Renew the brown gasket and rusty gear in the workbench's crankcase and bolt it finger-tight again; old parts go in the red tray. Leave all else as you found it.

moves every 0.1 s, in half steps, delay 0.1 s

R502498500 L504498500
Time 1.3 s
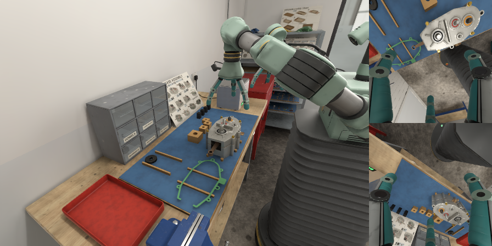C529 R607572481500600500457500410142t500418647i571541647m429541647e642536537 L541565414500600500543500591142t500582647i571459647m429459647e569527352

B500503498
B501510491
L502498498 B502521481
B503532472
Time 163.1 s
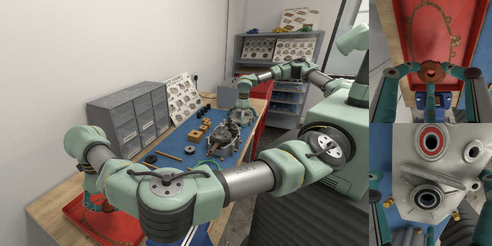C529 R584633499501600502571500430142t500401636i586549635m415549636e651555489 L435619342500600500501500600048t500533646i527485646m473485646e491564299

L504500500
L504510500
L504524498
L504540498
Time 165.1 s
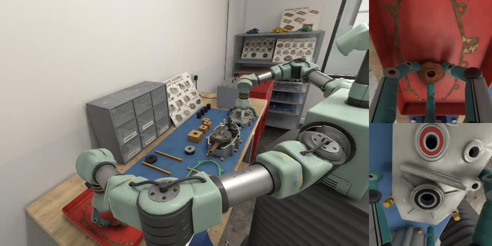C529 R584633499501600502571500430142t500401636i586549635m415549636e651555489 L435638343500600500500500600048t500533646i527485646m473485646e491570299

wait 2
L504496500t500491497i492508496m508505497
Lt500497499i497503499m503502499
Lt500501500i501500500m499500500
Lt500502500i501499500m498499500
Lt500503500i502498500m497498500
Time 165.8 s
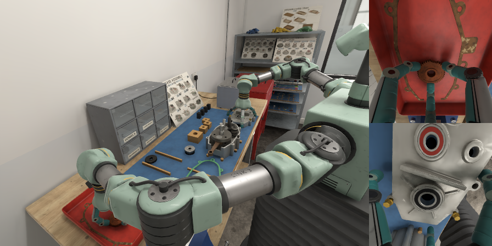C529 R584633499501600502571500430142t500401636i586549635m415549636e651555489 L436638343500600500500500600050t500535647i528484646m472484646e491570299

Lt500504500i503498500m496498500
Lt500503500i503498500
Li503498500m497498500
hold
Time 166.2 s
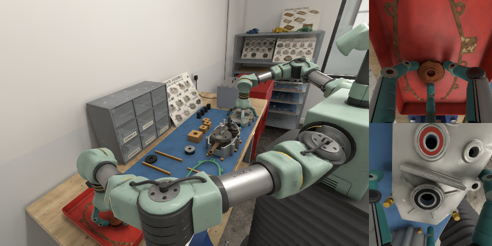C529 R584633499501600502571500430142t500401636i586549635m415549636e651555489 L436638343500600500500500600058t500539647i531482646m468482646e491570299

Li502499500
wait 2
L504484500t500501500i501499500m499499500
L504470500
L504448500e498480508
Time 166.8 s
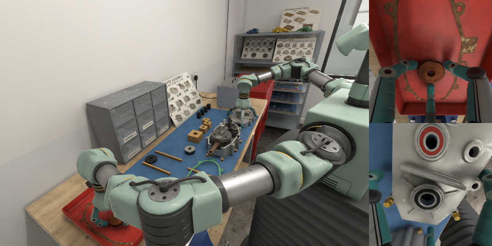C529 R584633499501600502571500430142t500401636i586549635m415549636e651555489 L436637343500600500500500600062t500539647i534481646m466481646e491569298

L504434500
L504428506
L507432514500498500500
L510444535500478500500
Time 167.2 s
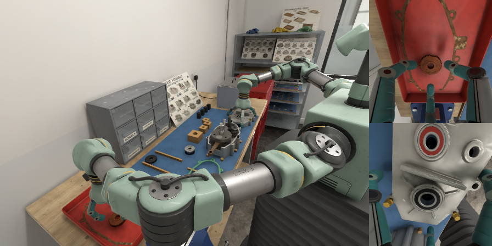C529 R584633499501600502571500430142t500401636i586549635m415549636e651555489 L436628343500600500500500600063t500540647i534480646m466480646e491566298

L515456559500456498500
L521472587498432498500
L526486610498420500500
L531494622498414500500
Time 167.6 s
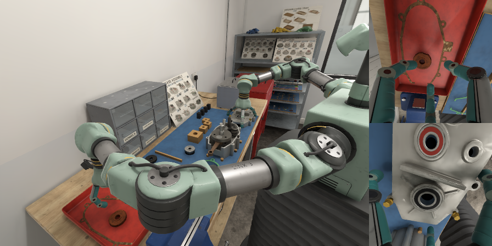C529 R584633499501600502571500430142t500401636i586549635m415549636e651555489 L438620352500600500479500598063t500540647i534480646m466480646e489563303

L533496626500412500500
L533496624500410500500
L531498624500410500500
L531498624500410502500
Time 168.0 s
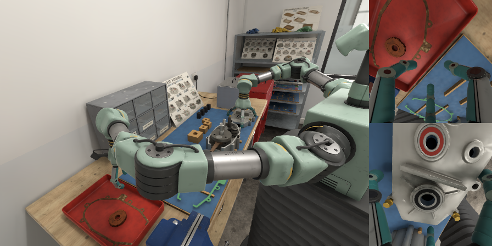C529 R584633499501600502571500430142t500401636i586549635m415549636e651555489 L442620373501600499434501575063t500540647i534480646m466480646e486561317

L531496626500410502500
L531496626500410502500
L531496624502412500500
L529498616502416500500
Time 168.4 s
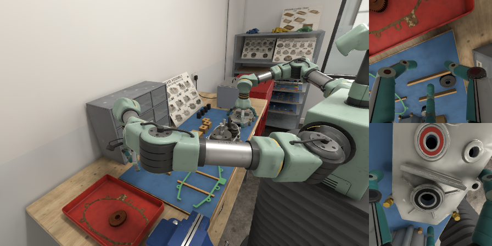C529 R584633499501600502571500430142t500401636i586549635m415549636e651555489 L447620395500600499405500531063t500540647i534480646m466480646e484561335

L526496604502424500500
L521496579500442500500
L515496553500460500500
L508496527500480502500
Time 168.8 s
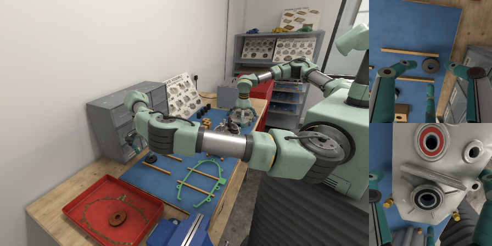C529 R584633499501600502571500430142t500401636i586549635m415549636e651555489 L451620414501600500401501486063t500540647i534480646m466480646e486562352

hold
hold
hold
hold
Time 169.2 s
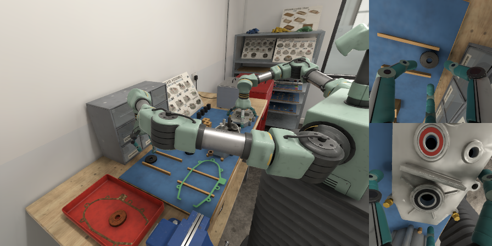C529 R584633499501600502571500430142t500401636i586549635m415549636e651555489 L452620417500600500403500477063t500540647i534480646m466480646e487562355

L504498498500500500500
hold
L504504498500502500500
L504514496500506500500
L504532494500512500500
L506548492500518500500
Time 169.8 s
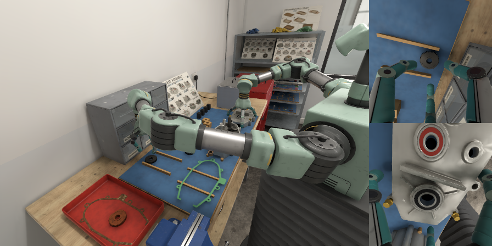C529 R584633499501600502571500430142t500401636i586549635m415549636e651555489 L452621417500600500402500478063t500540647i534480646m466480646e487563355

L506556492500518500500
L506552494
L504544496
L504534498
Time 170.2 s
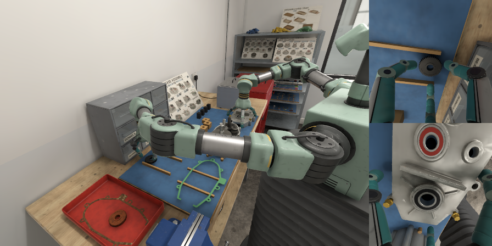C529 R584633499501600502571500430142t500401636i586549635m415549636e651555489 L452630416500600500401500487063t500540647i534480646m466480646e486567354

L504524498
hold
hold
Lm499499501
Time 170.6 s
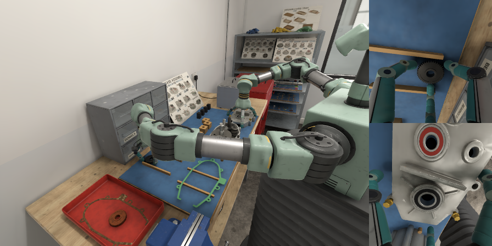C529 R584633499501600502571500430142t500401636i586549635m415549636e651555489 L452635416500600500401500487063t500540647i534480646m466481646e486570354

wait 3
Lt500496500i497502500m503502500
L502498500t500488500i490506500m510506500
Lt500488500m511506500
Lt500489500i490506500m511506500
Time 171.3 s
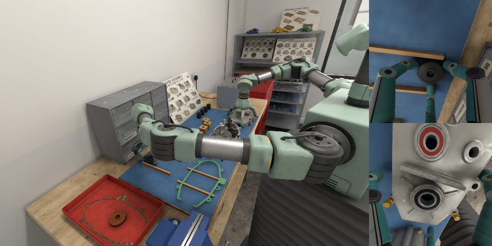C529 R584633499501600502571500430142t500401636i586549635m415549636e651555489 L452635416500600500401500488056t500536647i531482646m468482647e486571354

Lt500498498i497502498m503502498
Lt500494497i492505496m509505496
Lt500490495i486508494m514508493
Li487508495m514508495
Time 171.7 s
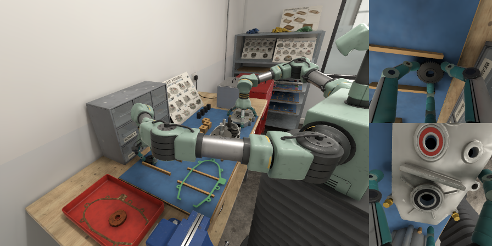C529 R584633499501600502571500430142t500401636i586549635m415549636e651555489 L452635416500600500401500488050t500532647i528483646m471483647e486571354

hold
L502496498
Lm513507496
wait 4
L502498498
hold
hold
L502486496
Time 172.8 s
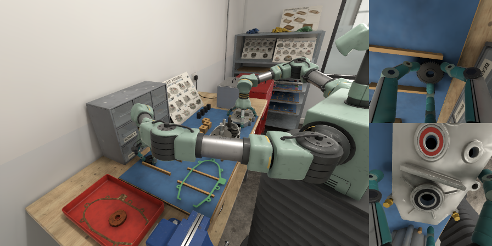C529 R584633499501600502571500430142t500401636i586549635m415549636e651555489 L452635416500600500401500488049t500532646i528484646m472483646e486571354

L502472496
L502448498
L506432500500502500500
L516426505500508500500
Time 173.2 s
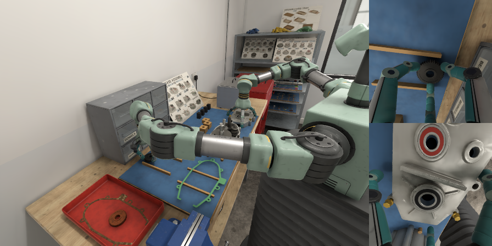C529 R584633499501600502571500430142t500401636i586549635m415549636e651555489 L452631416500600500401500487049t500532646i528484646m472483646e486569353

L529430510500518500500
L557438521500540500500
L582444531500564500500
L606452538500584500500
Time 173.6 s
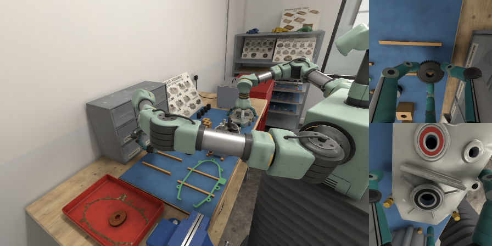C529 R584633499501600502571500430142t500401636i586549635m415549636e651555489 L459619419500600500400500507049t500532646i528484646m472483646e486561354

L616456543500592500500
L620458545500594500500
L620458545500594500500
L620458545500594498500
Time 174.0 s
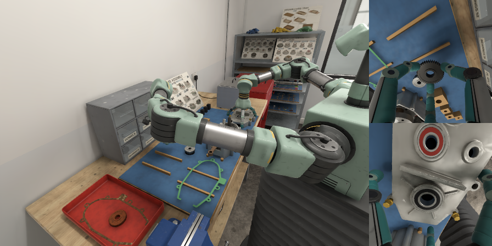C529 R584633499501600502571500430142t500401636i586549635m415549636e651555489 L476613426500600500415500553049t500532646i528484646m472483646e488556355

L620460545500592498500
L620460545500592498500m512508495
L620460545502592500500
L620458545502594500500
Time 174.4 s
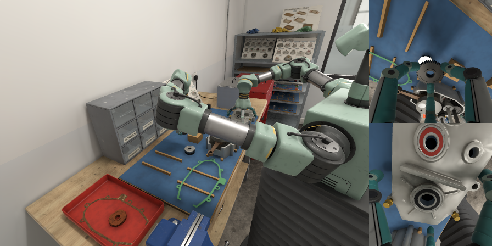C529 R584633499501600502571500430142t500401636i586549635m415549636e651555489 L496606434500600500456500590049t500532646i528484646m471484646e491551363

L620460545500594498500
L619462547500594498500
L619468547500594498500
L619474549502594500500
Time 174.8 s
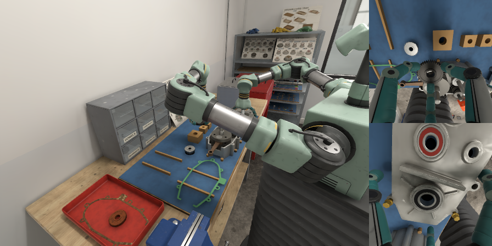C529 R584633499501600502571500430142t500401636i586549635m415549636e651555489 L517600443500600500510500599049t500532646i528484646m471484646e497544373

L617480549500594500500
L617488551500596500500
L615492551500596498500
L609498548502592498500
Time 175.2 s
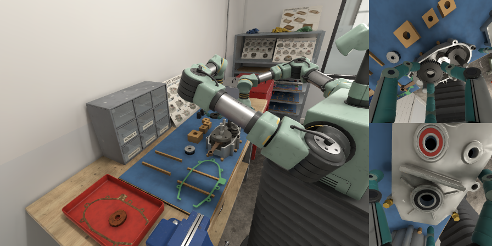C529 R584633500501600502571500430142t500401636i586549635m415549636e651555489 L539598453500600499568501574049t500532646i528484646m471484646e510540389

L600498544502582498500
L576500532502562500500
L551498523500544500500
L525498509
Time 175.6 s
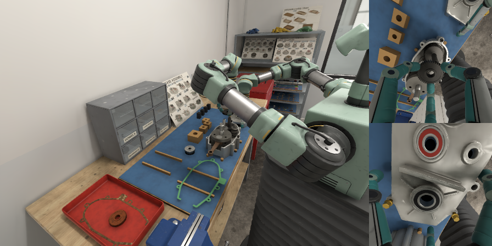C529 R585634500501600501571500430142t500401636i586549635m415549636e651555489 L553598460500600500591500542049t500532646i528484646m471484646e518539397

L510496503500510498500
hold
hold
hold
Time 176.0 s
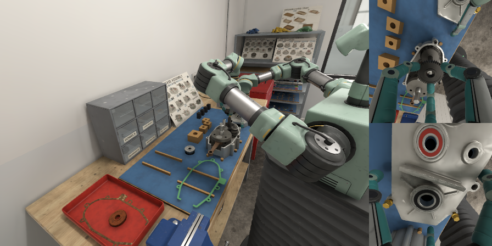C529 R584633500501600501571500430142t500401636i586549635m415549636e651555489 L555598461500600499593500536049t500532646i528484646m471484646e521539399

hold
Lt500490497i488509495m513507496
L498498494
hold
L496498494
hold
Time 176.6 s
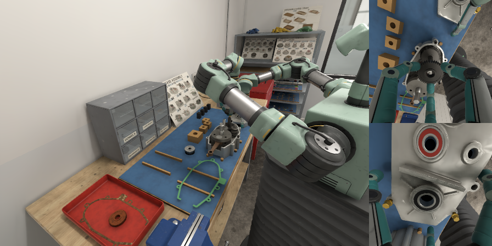C529 R584634500501600501571500430142t500401636i586549635m415549636e651555489 L555598461500600500593500536049t500532646i528484646m472484646e520539399

hold
hold
L500506496
L500518496502500502500
L500528496
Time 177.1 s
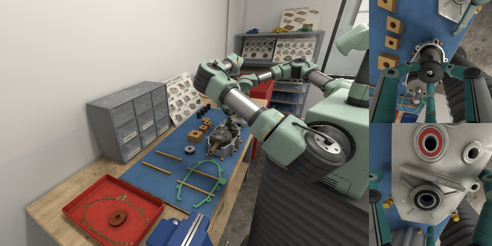C529 R584633500501600501571500430142t500401636i586549635m415549636e651555489 L555599461500600500593500536049t500532646i528484646m472484646e520540399

L500532496
L500532496
L500532496
L500536496
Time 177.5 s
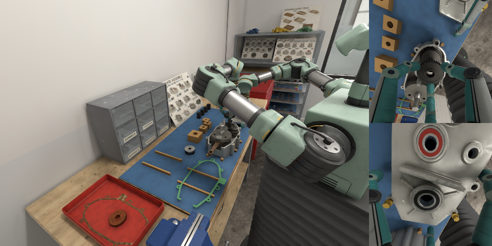C529 R584634500501600501571500430142t500401636i586549635m415549636e651555489 L555605461499600500593500536049t500532646i528484646m472484646e519543400

L500544496
L498548496
L498548496
L498540496
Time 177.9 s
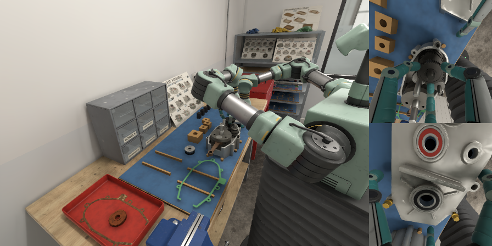C529 R584633500501600501571500430142t500401636i586549635m415549636e651555489 L555612460499600500593500536049t500532646i528484646m472484646e518547400

L500530496
L500516496
L500506496
hold
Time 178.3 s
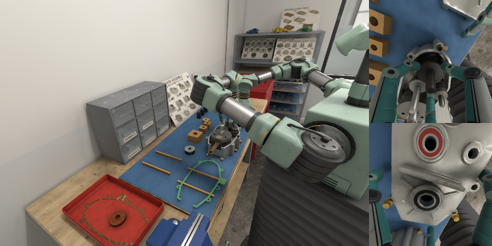C529 R584634500501600501571500430142t500401636i586549635m415549636e651555489 L555618460500600500593500536049t500533646i528485646m472484646e517551401

hold
Li487507495m511508496
Lt500492498i490505497m508506497
Lt500497499i497502499m503502499
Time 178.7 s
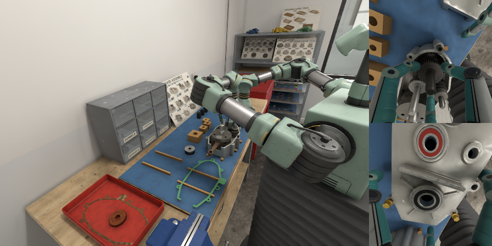C529 R584634500501600501571500430142t500401636i586549635m415549636e651555489 L555618460500600500593500536049t500533646i528485646m472484646e517551401

Lt500501500i501500500m500499500
Lt500502500i502499500m498499500
hold
hold
Lm499500500
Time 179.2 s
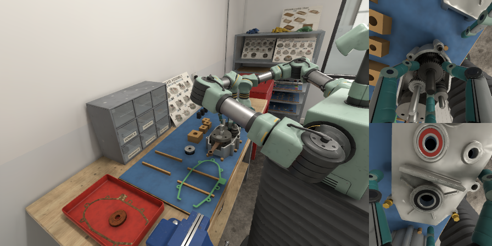C529 R584633500501600501571500430142t500401636i586549635m415549636e651555489 L555618460500600500593500536054t500535646i531483646m470482646e517551401

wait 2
L500486496t500504500i503498500m495498500
L500472496i504497500m494497500
L500448496t500504500m493497500
L498432498m498499500
L500420498
